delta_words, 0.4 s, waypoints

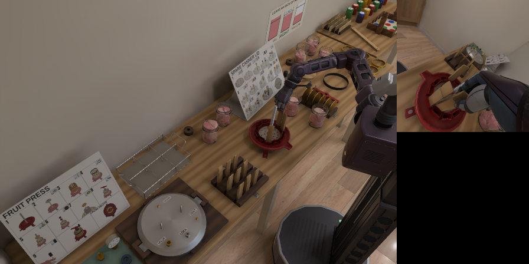R 414 1145 1204, -3 100 -2, -65 -4 -76, 4, tips 12 30 105, 20 47 106, 5 46 106, -8 34 51, -18 34 46. Base. Camera 1331, 0 74 68, 100 0 0

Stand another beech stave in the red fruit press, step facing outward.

R right 4 down 2 away 8 cw 1 close 4t500507498i499498499m500496498r500500500l500500500 B500500500
